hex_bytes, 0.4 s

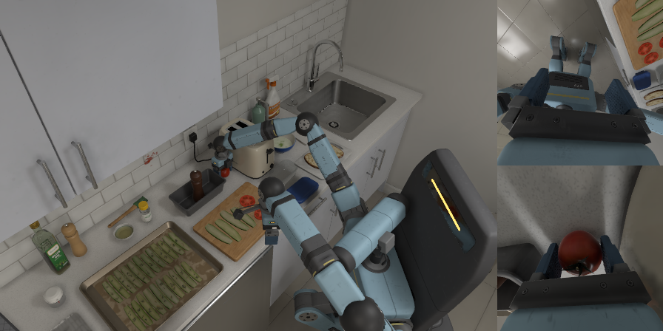R -135 1319 1349, 0 100 0, 67 0 74, 63. L 58 987 754, 0 100 0, -5 0 100, 94. Camera 1344, -1 69 72, 100 1 0

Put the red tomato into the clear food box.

7CC803686800839801611800800800800800800000
